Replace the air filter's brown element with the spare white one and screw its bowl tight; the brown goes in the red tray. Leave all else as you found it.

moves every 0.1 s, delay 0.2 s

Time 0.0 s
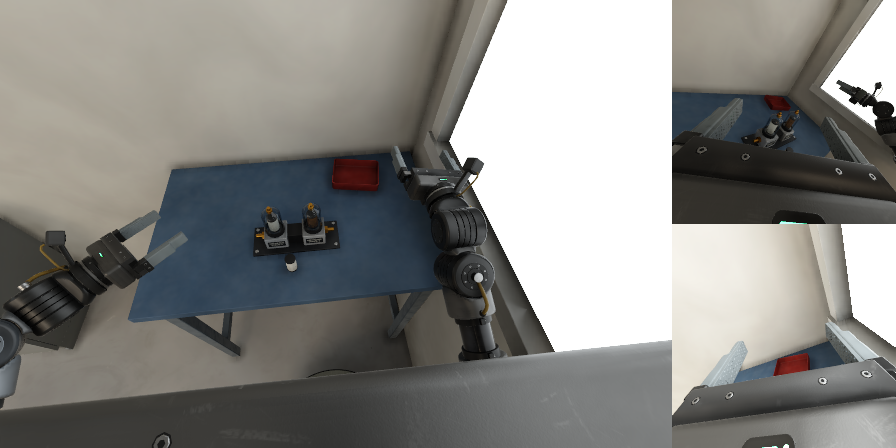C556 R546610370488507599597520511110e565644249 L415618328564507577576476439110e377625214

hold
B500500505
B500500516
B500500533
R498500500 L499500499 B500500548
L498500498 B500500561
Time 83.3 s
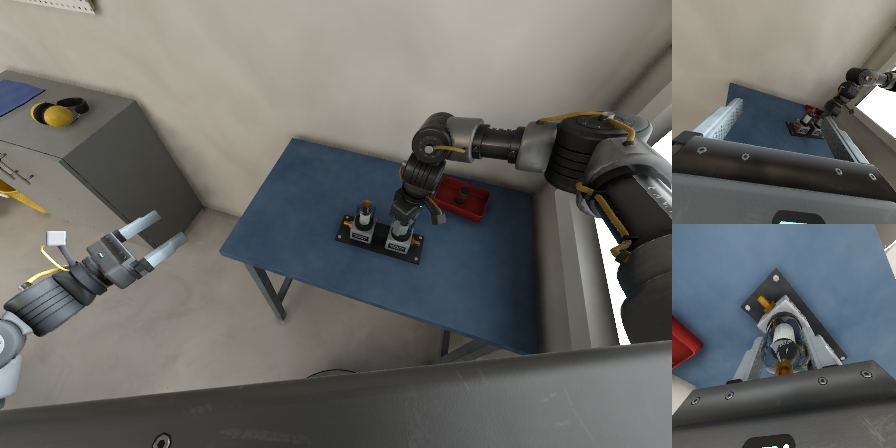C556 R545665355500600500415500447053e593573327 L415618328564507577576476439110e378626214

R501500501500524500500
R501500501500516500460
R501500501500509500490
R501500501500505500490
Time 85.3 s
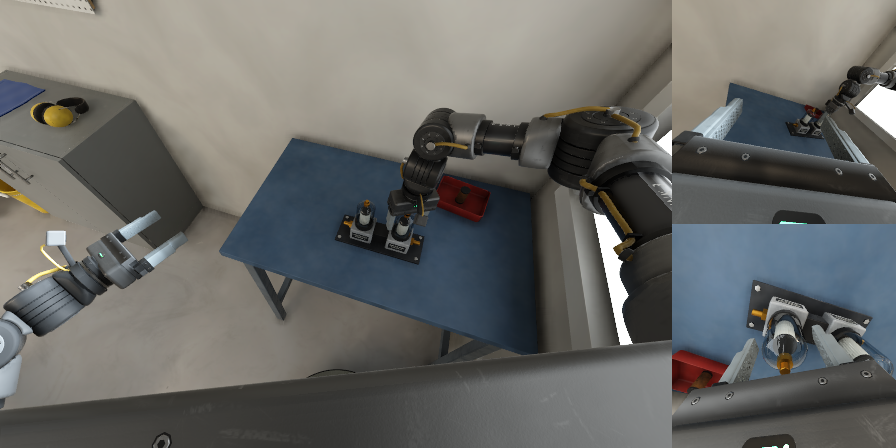C556 R545660356500600500401500483076e594565328 L415618328564507577576475439110e378626214

R502457489509490499500e515456497
R503468487512486499500e515468494
R502477489514485499500e514478494
R502482490514484499500e515487493 Le498500500
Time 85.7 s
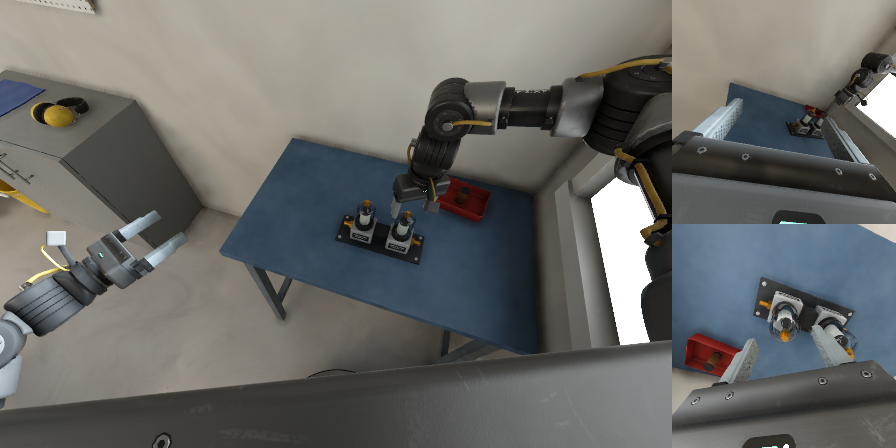C556 R546644354500600506403501477076e598553328 L415619328564507577576476439110e378626214

R501483490514484499500
R501481490513485499500
R501484489512487499500
R501487491509490500500
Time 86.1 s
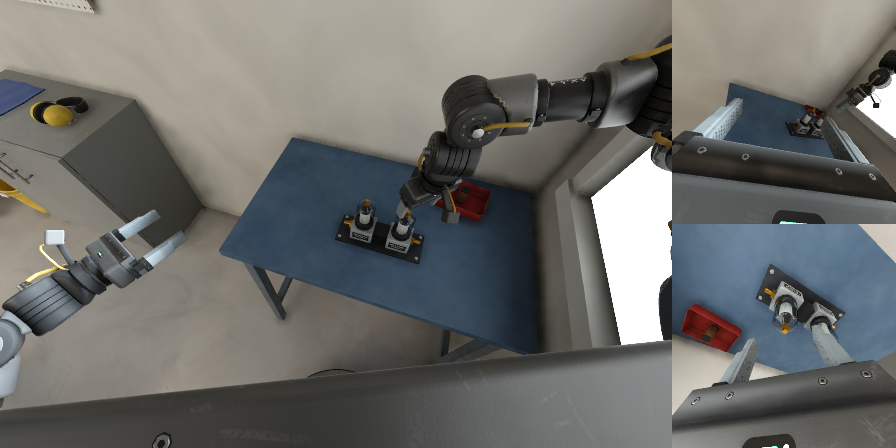C556 R546636350498597524409509458076e603545325 L415618328564507577576476439110e377625214

R501491494506494500500
R501496497503497500500
hold
hold
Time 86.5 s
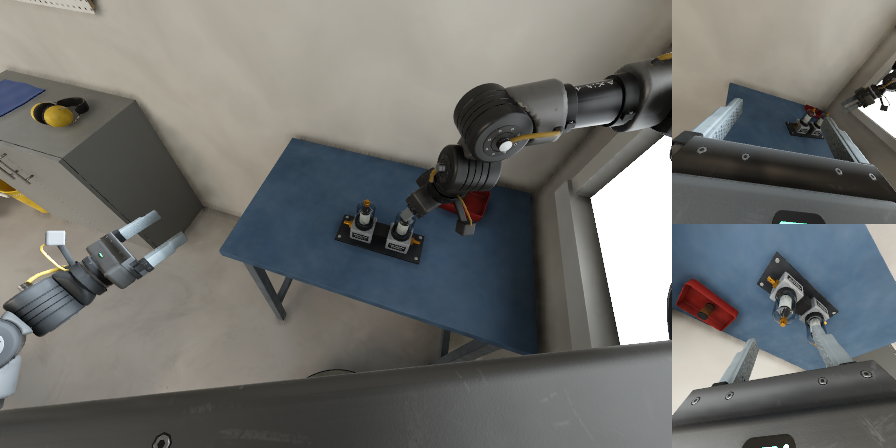C556 R547631346495593536416515448076e607544324 L415618328564507577576476439110e377625214

hold
hold
hold
hold
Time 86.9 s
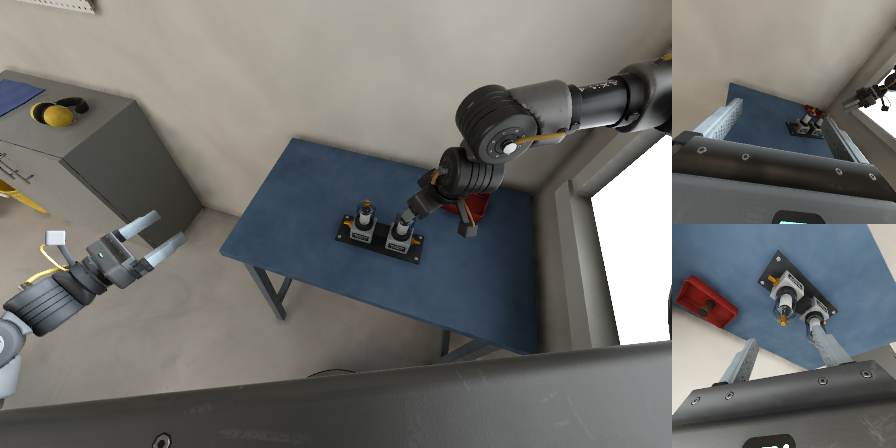C556 R547630346494593537417516447076e607543324 L415618328564507577576475439110e377625214

hold
hold
hold
hold
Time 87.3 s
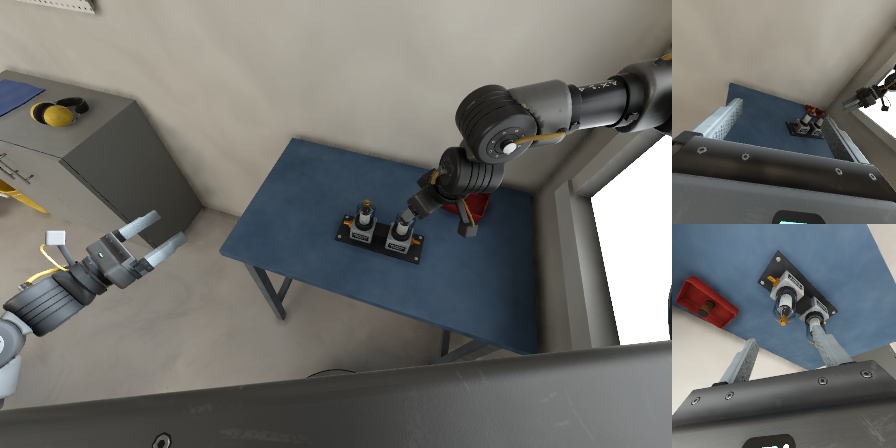C556 R547630346494593537417516447076e607543324 L415618328564507577576476439110e377625214

done
